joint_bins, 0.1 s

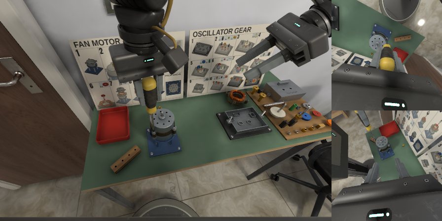R joints 130 59 -99 120 -49 44 91, 425 -196 316, 0 71 -71, 100 -1 0, 46. L joints 155 5 -117 118 -39 48 -128, 358 36 281, 0 0 -100, -38 92 0, 29. Torso joints 617. Base. Head 0 50. Camera 127 0 509, 64 0 -77, 0 -100 0

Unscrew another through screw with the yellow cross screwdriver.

128 128 128 128 128 128 128 106 128 128 128 128 129 127 124 1 128 128 128 128 128 128
